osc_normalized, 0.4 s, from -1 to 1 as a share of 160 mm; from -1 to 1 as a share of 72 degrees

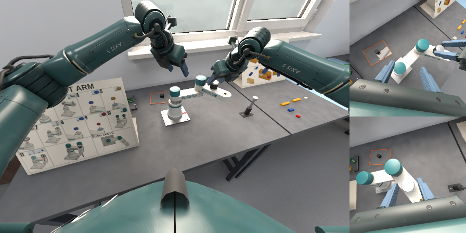R 597 -177 227, 53 18 -83, 32 -95 0, 50. L 587 -13 279, 45 -35 -82, -61 -79 0, 67. Base. Head 0 45. Camera 111 0 496, 71 0 -71, 0 -100 0

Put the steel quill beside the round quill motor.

[0.016, -0.139, 0.227, -0.011, 0.033, -0.039, 0.24, 0.000, 0.000, 0.000, 0.000, 0.000, 0.000, -0.21, 0.000, 0.000, 0.000, 0.000, 0.000]
